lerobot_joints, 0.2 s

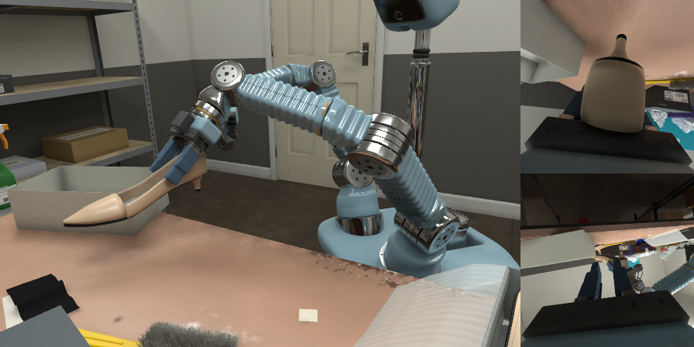R joints 0 8 7 96 48 53 -87, 542 -73 128, 37 84 -40, -92 40 -1, 24. L joints 18 34 67 71 90 -84 -119, 664 233 142, 67 33 -66, -44 90 0, 57. Torso joints 239. Camera 633 965 370, -20 -93 -32, -97 22 -5
{"right_j1.pos": -0.5, "right_j2.pos": 8.0, "right_j3.pos": 6.7, "right_j4.pos": 96.4, "right_j5.pos": 47.9, "right_j6.pos": 53.2, "right_j7.pos": -86.9, "right_grip.pos": 25, "left_j1.pos": 18.0, "left_j2.pos": 34.3, "left_j3.pos": 66.7, "left_j4.pos": 70.5, "left_j5.pos": 90.1, "left_j6.pos": -84.0, "left_j7.pos": -119.1, "left_grip.pos": 60, "t1.pos": 238.6}

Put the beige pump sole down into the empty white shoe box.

{"right_j1.pos": -0.5, "right_j2.pos": 8.0, "right_j3.pos": 6.7, "right_j4.pos": 96.4, "right_j5.pos": 47.9, "right_j6.pos": 53.3, "right_j7.pos": -86.9, "right_grip.pos": 25, "left_j1.pos": 15.2, "left_j2.pos": 35.8, "left_j3.pos": 66.4, "left_j4.pos": 67.6, "left_j5.pos": 89.1, "left_j6.pos": -83.0, "left_j7.pos": -121.9, "left_grip.pos": 50, "t1.pos": 238.7}
